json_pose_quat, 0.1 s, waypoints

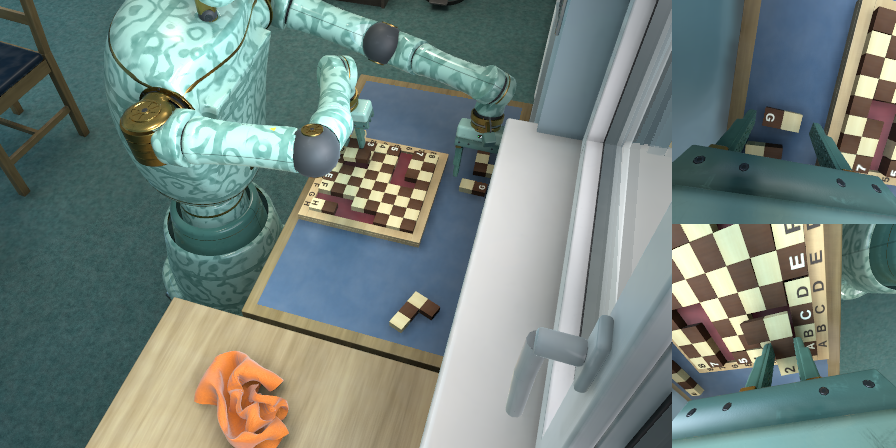R 387 82 64, 11 11 -99, -99 1 -11, 28. L 678 68 51, -1 -28 -96, -100 3 0, 75. Base. Camera 756 -946 1100, -25 58 -78, 94 33 -5
{"right": {"position": [0.387, 0.082, 0.064], "rotation": [0.079, -0.704, 0.706, -0.001], "gripper": 0.028}, "left": {"position": [0.678, 0.068, 0.051], "rotation": [0.100, 0.691, -0.710, 0.097], "gripper": 0.075}, "base": [0.000, 0.000, 0.000]}

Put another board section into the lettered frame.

{"right": {"position": [0.387, 0.081, 0.058], "rotation": [0.079, -0.700, 0.709, -0.001], "gripper": 0.000}, "left": {"position": [0.678, 0.069, 0.043], "rotation": [0.103, 0.686, -0.713, 0.097]}, "base": [0.000, 0.001, 0.000]}
